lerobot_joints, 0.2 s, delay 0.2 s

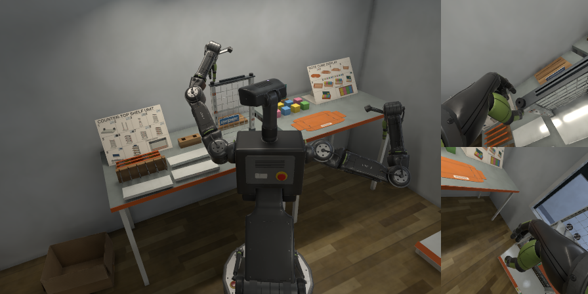R joints 143 113 -97 115 67 -99 21, 290 -581 1006, 7 -5 -100, 86 -50 8, 42, tips 15 18 124, 24 75 125, 6 75 125, -10 40 66, -21 39 59. L joints 124 29 -85 48 70 -100 42, 599 312 1212, 0 0 -100, -87 -50 0, 25, tips 14 -19 124, 15 -75 126, 6 -43 75, -10 -40 66, -21 -39 59. Torso joints 311. Base. Camera -1066 41 1798, 84 13 -53, 11 -99 -7
{"right_j1.pos": 142.6, "right_j2.pos": 113.5, "right_j3.pos": -96.8, "right_j4.pos": 114.5, "right_j5.pos": 67.5, "right_j6.pos": -98.8, "right_j7.pos": 21.3, "right_grip.pos": 44, "right_thumb_x.pos": 14.6, "right_thumb_y.pos": 18.1, "right_thumb_z.pos": 124.2, "right_index_x.pos": 23.8, "right_index_y.pos": 75.1, "right_index_z.pos": 125.3, "right_middle_x.pos": 5.9, "right_middle_y.pos": 75.2, "right_middle_z.pos": 125.1, "right_ring_x.pos": -9.8, "right_ring_y.pos": 40.1, "right_ring_z.pos": 65.7, "right_little_x.pos": -21.2, "right_little_y.pos": 39.5, "right_little_z.pos": 59.1, "left_j1.pos": 124.3, "left_j2.pos": 28.5, "left_j3.pos": -84.7, "left_j4.pos": 48.2, "left_j5.pos": 70.1, "left_j6.pos": -100.4, "left_j7.pos": 41.8, "left_grip.pos": 26, "left_thumb_x.pos": 14.5, "left_thumb_y.pos": -19.0, "left_thumb_z.pos": 124.1, "left_index_x.pos": 15.1, "left_index_y.pos": -74.9, "left_index_z.pos": 125.7, "left_middle_x.pos": 6.0, "left_middle_y.pos": -43.2, "left_middle_z.pos": 74.7, "left_ring_x.pos": -9.5, "left_ring_y.pos": -39.9, "left_ring_z.pos": 65.9, "left_little_x.pos": -21.0, "left_little_y.pos": -39.2, "left_little_z.pos": 59.4, "t1.pos": 310.7, "forward.pos": 0.0, "left.pos": 0.0, "turn_left.pos": 0.0}

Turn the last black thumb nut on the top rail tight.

{"right_j1.pos": 142.6, "right_j2.pos": 113.5, "right_j3.pos": -96.8, "right_j4.pos": 114.5, "right_j5.pos": 67.5, "right_j6.pos": -98.8, "right_j7.pos": 21.3, "right_grip.pos": 44, "right_thumb_x.pos": 14.7, "right_thumb_y.pos": 17.6, "right_thumb_z.pos": 124.2, "right_index_x.pos": 23.7, "right_index_y.pos": 75.2, "right_index_z.pos": 125.3, "right_middle_x.pos": 5.6, "right_middle_y.pos": 76.0, "right_middle_z.pos": 125.1, "right_ring_x.pos": -9.8, "right_ring_y.pos": 40.4, "right_ring_z.pos": 65.8, "right_little_x.pos": -20.9, "right_little_y.pos": 39.5, "right_little_z.pos": 59.2, "left_j1.pos": 124.3, "left_j2.pos": 28.5, "left_j3.pos": -84.7, "left_j4.pos": 48.1, "left_j5.pos": 70.1, "left_j6.pos": -100.4, "left_j7.pos": 41.8, "left_grip.pos": 97, "left_thumb_x.pos": 15.3, "left_thumb_y.pos": 12.7, "left_thumb_z.pos": 123.0, "left_index_x.pos": 22.2, "left_index_y.pos": -104.6, "left_index_z.pos": 124.5, "left_middle_x.pos": 5.7, "left_middle_y.pos": -99.2, "left_middle_z.pos": 124.6, "left_ring_x.pos": -9.5, "left_ring_y.pos": -39.9, "left_ring_z.pos": 65.8, "left_little_x.pos": -21.4, "left_little_y.pos": -39.9, "left_little_z.pos": 58.9, "t1.pos": 310.6, "forward.pos": 0.2, "left.pos": -0.1, "turn_left.pos": 0.0}
